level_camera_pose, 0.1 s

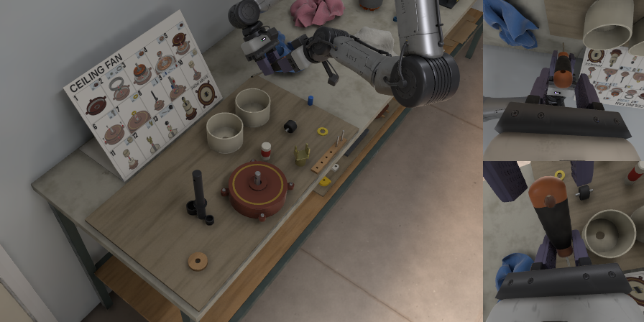R 89 971 1145, 49 74 -46, -69 0 -72, 29. L 136 910 1101, -50 72 47, -69 0 -73, 46. Base. Camera 1105, 0 78 63, 100 0 0
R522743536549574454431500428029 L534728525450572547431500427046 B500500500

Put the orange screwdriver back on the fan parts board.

R522743536548576455431500427000 L540723518450572548431500427046
